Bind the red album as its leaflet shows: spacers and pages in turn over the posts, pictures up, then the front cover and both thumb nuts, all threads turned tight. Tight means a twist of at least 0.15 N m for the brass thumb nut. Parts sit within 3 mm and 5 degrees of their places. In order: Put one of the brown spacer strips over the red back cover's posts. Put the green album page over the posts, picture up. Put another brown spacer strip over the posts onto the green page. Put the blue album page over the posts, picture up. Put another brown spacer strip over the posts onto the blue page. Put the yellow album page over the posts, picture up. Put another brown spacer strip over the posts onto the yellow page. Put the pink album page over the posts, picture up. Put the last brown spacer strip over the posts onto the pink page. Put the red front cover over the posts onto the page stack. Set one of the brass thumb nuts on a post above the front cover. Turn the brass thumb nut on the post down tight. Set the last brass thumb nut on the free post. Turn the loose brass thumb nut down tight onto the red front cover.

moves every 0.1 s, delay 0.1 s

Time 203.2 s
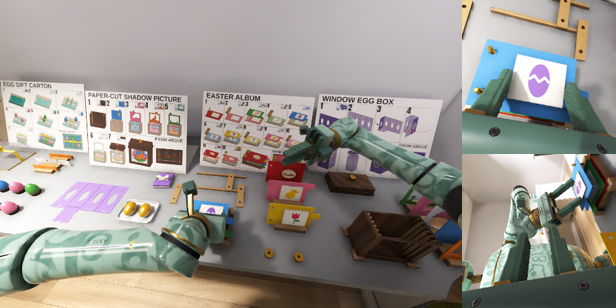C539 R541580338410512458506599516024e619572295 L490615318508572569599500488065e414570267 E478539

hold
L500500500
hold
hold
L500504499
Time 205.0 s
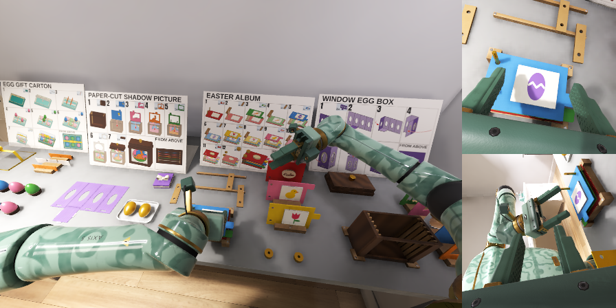C539 R529585339413525457509593534046e612575300 L488605318508572569599500488080e412565268 E478539

R460517504518496494508 L477457490
R460517504518496495500 L472458488
R460517504519496495509 L471459488
R460517505519496494500 L472459488
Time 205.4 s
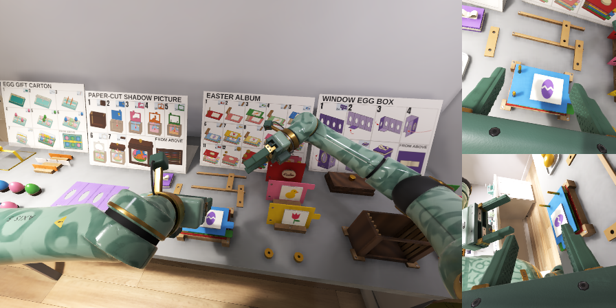C539 R512593341419542460513580558063e601578307 L478587313509572569599500488080e402552263 E478539

R460517505519496494508 L472460488
R460517505518496494500 L472460489
R460517505518496495509 L473462489
R460517505519496495500 L478469491e484483480
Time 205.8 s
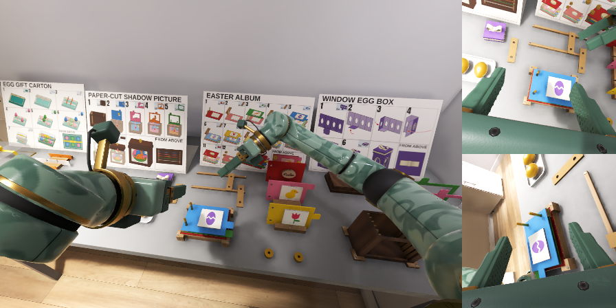C539 R494600343425558468514561578080e589579314 L466570308509572569599500487080e392540254 E478539

R461517506519496494508 L484477493
R461517507518496494500 L492488497
R461517507518496495509
R460517506519496495500 L500499500
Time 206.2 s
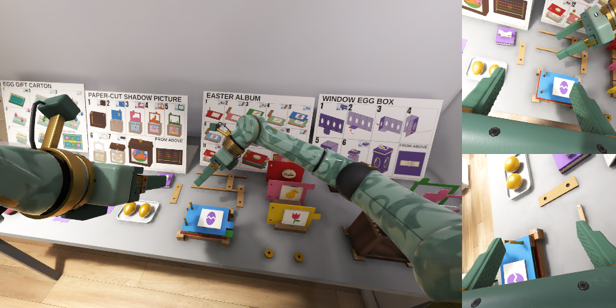C539 R477608346432571480512537592097e574578318 L462564307509572569599500487080e389537250 E478539

R460516506519496495508
R461515506518496494500
R463514506518496495504
R470512505515497496500
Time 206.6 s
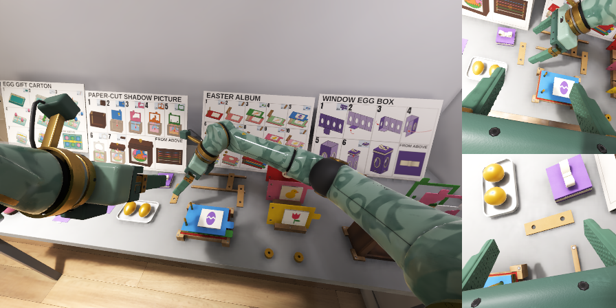C539 R461614349439579496507510599109e559577320 L462564307509572569599500488080e389537250 E478539

R478509504511498497500
R488505502
hold
R501500500
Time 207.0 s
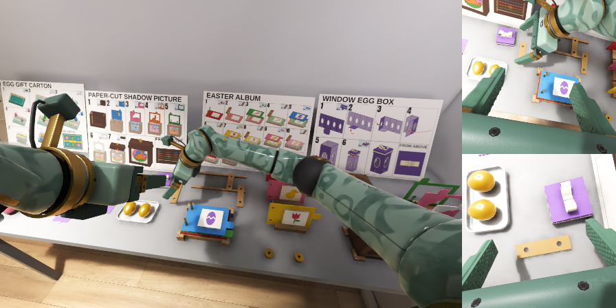C539 R454617350441581502505500600109e553576319 L462564307509572569599500488080e389537250 E478539

hold
hold
hold
R501508499501500500497
R501517498501500500493
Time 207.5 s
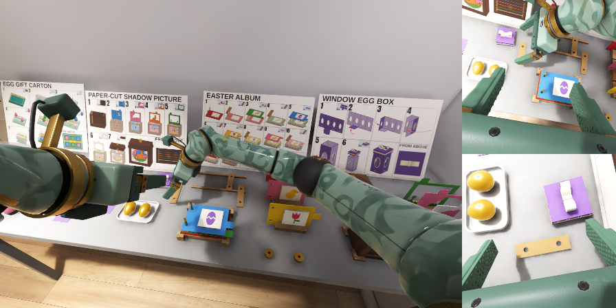C539 R455618350441581503505500600106e553577319 L462564307509572569599500488080e389537250 E478539

R500522498
R500521498
R500517498
R501511499
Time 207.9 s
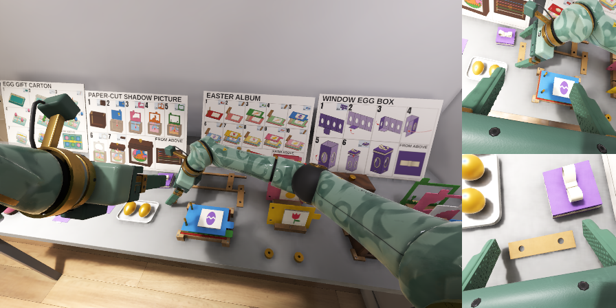C539 R455627349441581503505500600102e552581317 L462564307509572569599500488080e389537249 E478539

hold
R500502500
R500500500500501499497
hold
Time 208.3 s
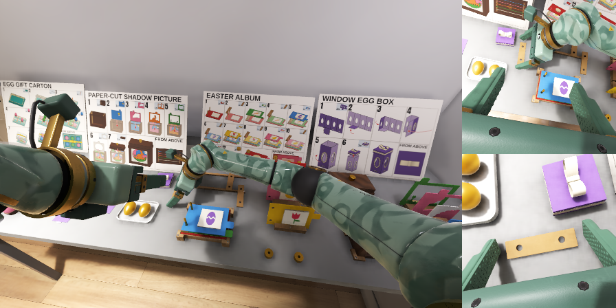C539 R455629349441581503505500600101e552581317 L462564307509572569599500488080e388537250 E478539

R500500500500500500495
hold
hold
hold
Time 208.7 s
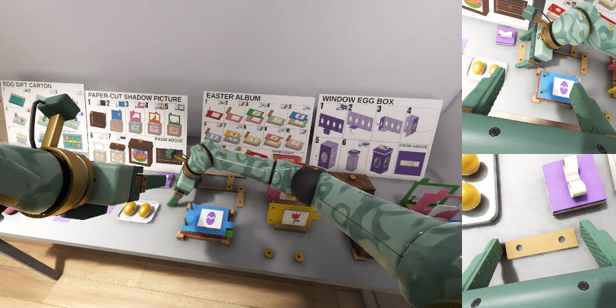C539 R455629349441581503505500600096e552581317 L462564307509572569599500488080e389537250 E478539

R500500500501500500460
R500500500501500500460
R500500500500500500490
R500500499500500500490
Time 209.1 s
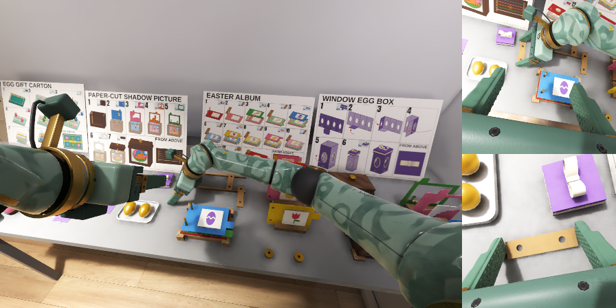C539 R455629349441581503505500600085e552581317 L462564307509572569599500488080e388537250 E478539

R500500499500500500490
hold
hold
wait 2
R500487500
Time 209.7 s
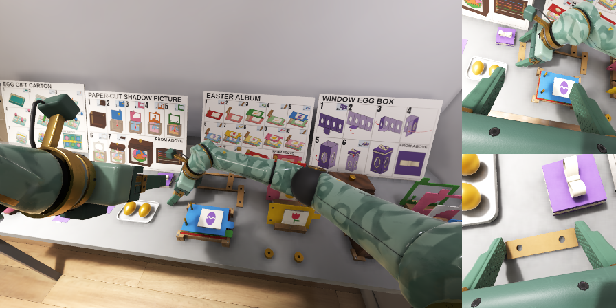C539 R455629349441581503505500600085e552581317 L462564307509572569599500488080e389537249 E478539

R501474499
R502464498e504487506
R502462497
R503468496
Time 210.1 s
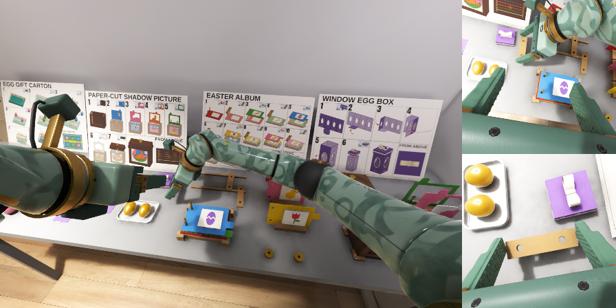C539 R455616349441581503505500600085e554577319 L462564307509572569599500488080e388537250 E478539

R505476494500501500500
R513481486
R522483477500502500500
R529488468500503500500
